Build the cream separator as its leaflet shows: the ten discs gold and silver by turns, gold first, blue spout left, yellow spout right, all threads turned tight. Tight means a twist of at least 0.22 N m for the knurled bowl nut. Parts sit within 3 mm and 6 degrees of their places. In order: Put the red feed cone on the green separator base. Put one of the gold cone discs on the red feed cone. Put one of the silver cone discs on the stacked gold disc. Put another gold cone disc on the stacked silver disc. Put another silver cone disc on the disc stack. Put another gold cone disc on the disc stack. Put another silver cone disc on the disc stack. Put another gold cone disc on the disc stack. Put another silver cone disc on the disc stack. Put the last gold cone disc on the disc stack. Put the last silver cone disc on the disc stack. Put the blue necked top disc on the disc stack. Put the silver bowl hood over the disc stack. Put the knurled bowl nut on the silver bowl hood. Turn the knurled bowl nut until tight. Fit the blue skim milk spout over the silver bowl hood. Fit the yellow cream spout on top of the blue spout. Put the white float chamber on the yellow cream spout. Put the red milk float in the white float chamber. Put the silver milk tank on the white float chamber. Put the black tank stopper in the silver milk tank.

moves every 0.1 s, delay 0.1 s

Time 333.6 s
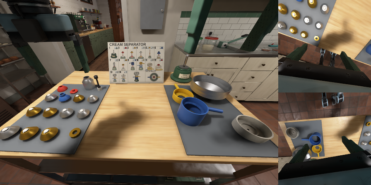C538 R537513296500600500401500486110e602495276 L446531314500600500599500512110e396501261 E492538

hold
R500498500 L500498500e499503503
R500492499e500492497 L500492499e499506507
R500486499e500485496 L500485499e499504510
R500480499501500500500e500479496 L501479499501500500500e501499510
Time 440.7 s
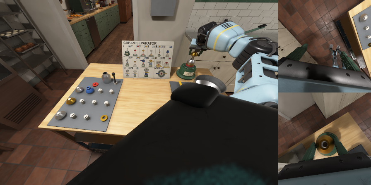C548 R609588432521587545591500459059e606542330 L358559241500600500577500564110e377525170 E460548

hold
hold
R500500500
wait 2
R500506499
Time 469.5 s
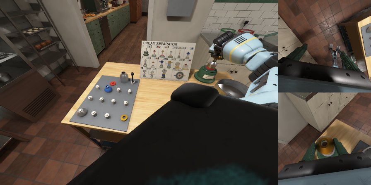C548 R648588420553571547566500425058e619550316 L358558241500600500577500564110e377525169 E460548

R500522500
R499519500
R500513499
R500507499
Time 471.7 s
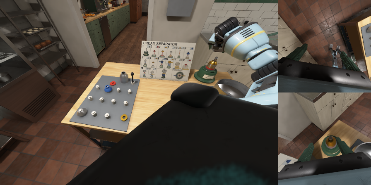C548 R630571415548571552574501432075e622552313 L358559241500600500577500564110e377525170 E460548

R435512484500490500500e502506496
R434515483499489500500e501503498
R434515483499489501500e498499503
R434515483499489501500e496497506
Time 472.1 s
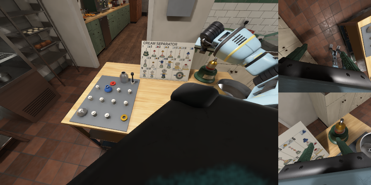C548 R606575409541570558582500443075e622554311 L358558241500600500577500564110e377525169 E460548

R433516483499489501500
R434515482499489501500
R434515481499489500500
R435514481500489500500
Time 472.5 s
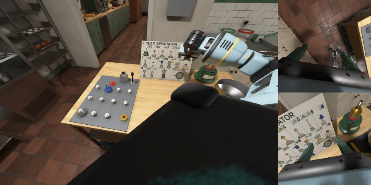C548 R578581401531571564590500456075e620551316 L358558241500600500577500564110e377525169 E460548

R435514480500489501500
R436514479499489501500
R437514479499490500500
R437513478499490500500e464483529
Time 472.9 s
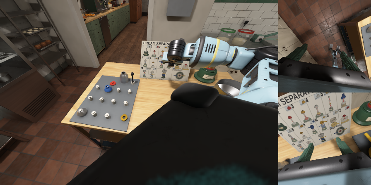C548 R550587392520570568596500471075e611545326 L358558241500600500577500564110e377525170 E460548

R437513477500489501500e460482527
R438512477500489501500
R438513476499489500500
R438513475499489500500
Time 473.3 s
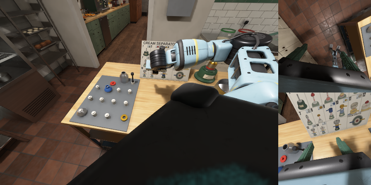C548 R523592383510570570599500487075e594538337 L358558241500600500577500564110e377525169 E460548

R438513474500490500500e446493519
R439513473500490500500e441495514
R439512473500489500500e443498510
R439512472500489501500e444501506
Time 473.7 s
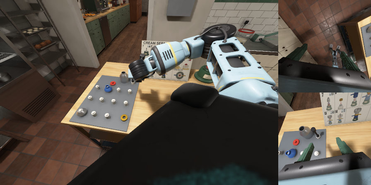C548 R496598371499571571600499502075e569536346 L358559241500600500577500564110e377525169 E460548

R441515471499490500500e443506502
R439510471500490501500e444505497
R440512470500489501500e445507493
R440513470500489500500e447509490
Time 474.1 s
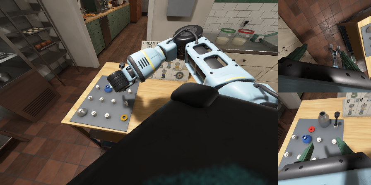C548 R470603359488571570599500517075e544537347 L358559241500600500577500564110e377525170 E460548

R441512470500489500500e448510486
R441512469500489500500e450511483
R441512470500490501500e453512480
R440513469500490501500e454514476
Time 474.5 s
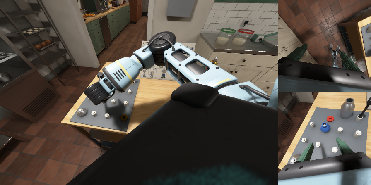C548 R444609346477571567594499533075e521541341 L358559241500600500577500564110e377525169 E460548

R441512470500489500500e457513473
R446513472500490500500e462514473
R453514476500491501500e468515474
R466515482500493501500
